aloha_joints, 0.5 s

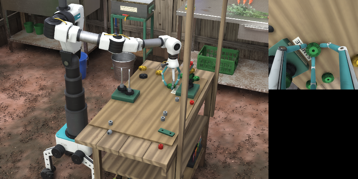R joints 78 -11 -90 42 80 -83 -64, 677 128 25, 0 0 -100, -46 89 0, 57, tips 0 -34 199, 30 17 199, -31 18 199. Torso joints 419. Base. Camera 1331 -1991 1290, -34 79 -51, 92 40 0
[1.364, -0.191, -1.564, 0.737, 1.389, -1.447, -1.112, 0.32, 0.000, -0.034, 0.199, 0.030, 0.017, 0.199, -0.031, 0.018, 0.199, 0.419, 0.000, 0.000, 0.000]

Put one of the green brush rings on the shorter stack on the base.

[1.376, -0.164, -1.556, 0.794, 1.390, -1.465, -1.085, 0.21, 0.000, -0.009, 0.192, -0.002, -0.002, 0.188, 0.002, -0.001, 0.188, 0.419, 0.000, 0.000, 0.000]
